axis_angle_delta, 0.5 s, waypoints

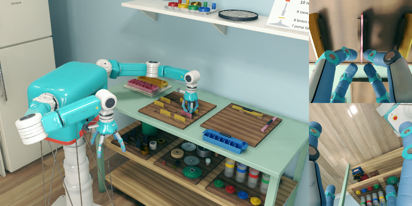R 391 -315 206, 0 0 -100, 0 100 0, 126, tips 0 -73 123, 72 0 123, 0 72 123, -72 0 123. L 552 398 63, 0 0 -100, -46 89 0, 18, tips 0 16 123, 16 0 123, 0 -16 123, -16 0 123. Base. Camera 989 -1382 1006, -31 84 -44, 93 36 2

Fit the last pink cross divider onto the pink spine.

right position: 0.0 0.0 0.0; rotation: -0.08 0.99 0.11 0.1; middle: 0.0 0.0 0.0; ring: 0.0 0.0 0.0
left position: 0.3 0.2 -1.7; rotation: -0.24 -0.56 -0.80 0.1; gripper: 0.6; thumb: 0.0 -0.7 0.0; index: -0.8 0.0 0.0; middle: 0.0 0.7 0.0; ring: 0.7 0.0 0.0
base: 0.0 0.0 0.0
